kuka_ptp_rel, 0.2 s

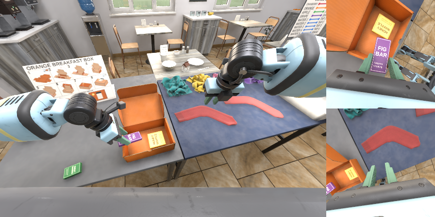R joints 122 47 -93 115 -96 85 -114, 495 -200 245, 28 1 -96, 3 -100 0, 26. L joints 103 57 -92 129 84 -66 11, 384 160 137, 5 -35 -94, -87 -47 13, 44. Torso joints 452. Base. Head 0 48. Camera 165 0 566, 67 0 -74, 0 -100 0

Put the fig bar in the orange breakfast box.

R: PTP_REL {A1 -0.03, A2 -0.10, A3 -0.05, A4 0.02, A5 -0.01, A6 0.01, A7 0.11}
L: PTP_REL {A1 -1.30, A2 -4.47, A3 -1.10, A4 -1.69, A5 -4.11, A6 1.67, A7 -7.40}
L: GRIP(41.3)
